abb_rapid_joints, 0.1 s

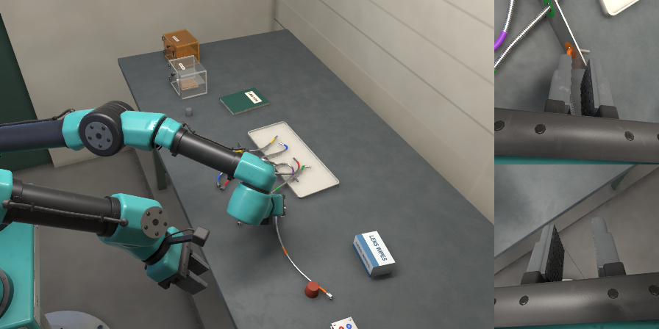R joints 11 6 116 108 -26 59, 520 -397 193, 60 -30 -75, -33 -94 11, 32. L joints -32 76 37 115 -72 115, 783 -158 58, 56 45 -69, 80 -51 31, 14. Camera 429 -876 953, 26 68 -69, 95 -32 4
T_ROB_R: MoveAbsJ [10.9,6.5,116.3,107.8,-25.6,58.6], vmax, fine, tool0;
T_ROB_R: g_MoveTo 32.2;
T_ROB_L: MoveAbsJ [-32.0,76.3,37.3,115.3,-71.9,115.3], vmax, fine, tool0;
T_ROB_L: g_MoveTo 14.2;

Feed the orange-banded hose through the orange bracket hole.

T_ROB_R: MoveAbsJ [7.7,12.7,110.5,116.3,-29.8,52.2], vmax, fine, tool0;
T_ROB_R: g_MoveTo 40.1;
T_ROB_L: MoveAbsJ [-31.9,69.9,45.1,115.1,-71.0,114.5], vmax, fine, tool0;
